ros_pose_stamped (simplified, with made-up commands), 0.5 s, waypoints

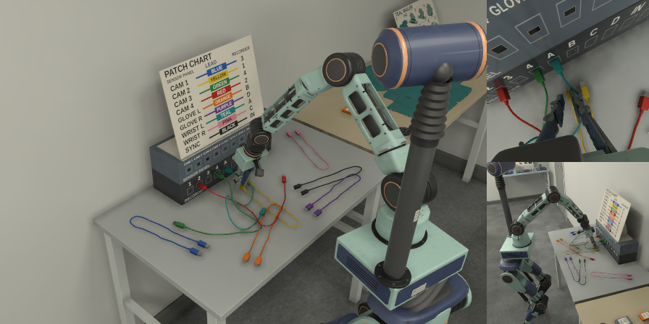R 613 152 36, 37 2 -93, 6 -100 0, 19. Base. Camera -663 936 1149, 70 -44 -57, -53 -85 0
pose: {position: {x: 0.6133, y: 0.1522, z: 0.0364}, orientation: {x: -0.982, y: -0.028, z: -0.189, w: 0.007}}
gripper: {position: 0.0194}
base: {forward: 0.0000, left: 0.0000, turn_left: 0.000}

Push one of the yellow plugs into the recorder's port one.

pose: {position: {x: 0.6128, y: 0.1512, z: 0.0218}, orientation: {x: -0.982, y: -0.027, z: -0.188, w: 0.006}}
gripper: {position: 0.0182}
base: {forward: 0.0001, left: 0.0000, turn_left: 0.000}
